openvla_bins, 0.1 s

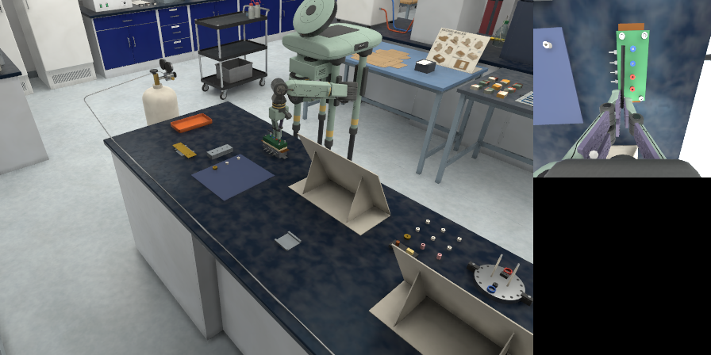R 58 -215 1913, 0 83 56, 79 -35 51, 4. Base. Camera 1027, 0 -83 -56

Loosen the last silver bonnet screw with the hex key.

129 128 129 128 164 153 0 128 128 128
